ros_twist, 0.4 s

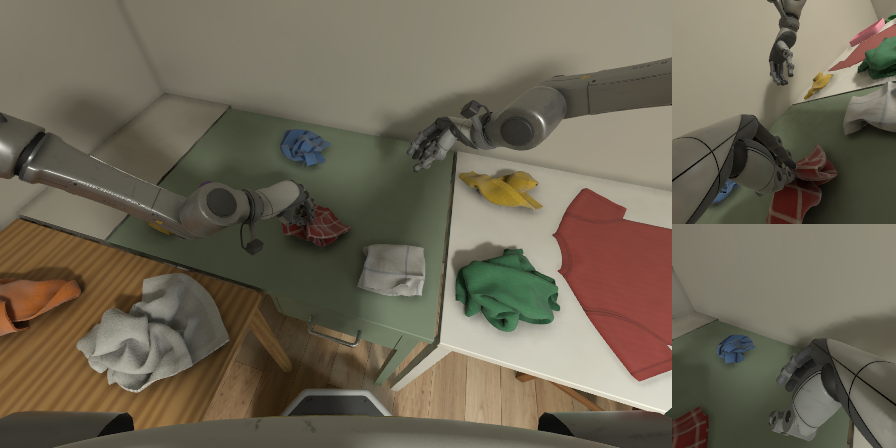R 641 -184 954, -4 57 -82, 100 -5 -8, 36, tips 14 24 134, 25 77 136, 6 76 136, -11 77 131. L 541 74 860, 22 -24 -95, -64 70 -32, 0, tips 18 -47 134, 26 -59 136, 6 -56 135, -11 -52 132. Base. Head 0 53. Camera 130 0 1395, 59 0 -80, 0 -100 0

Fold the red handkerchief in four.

right_twist: {linear: {x: 0.000, y: 0.000, z: 0.000}, angular: {x: 0.00, y: 0.00, z: 0.00}}
right_gripper: {position: 0.036}
right_thumb: {thumb_x: 0.000, thumb_y: 0.000, thumb_z: 0.000}
right_index: {index_x: 0.000, index_y: 0.000, index_z: 0.000}
right_middle: {middle_x: 0.000, middle_y: 0.000, middle_z: 0.000}
right_ring: {ring_x: 0.000, ring_y: 0.000, ring_z: 0.000}
left_twist: {linear: {x: -0.060, y: 0.066, z: -0.073}, angular: {x: -0.30, y: -0.26, z: 0.01}}
left_gripper: {position: 0.000}
left_thumb: {thumb_x: 0.000, thumb_y: 0.000, thumb_z: 0.000}
left_index: {index_x: 0.000, index_y: 0.000, index_z: 0.000}
left_middle: {middle_x: 0.000, middle_y: 0.000, middle_z: 0.000}
left_ring: {ring_x: 0.000, ring_y: 0.000, ring_z: 0.000}
cmd_vel: {linear: {x: 0.000, y: 0.000}, angular: {z: 0.000}}
head: {pan: 0.00, tilt: 0.00}
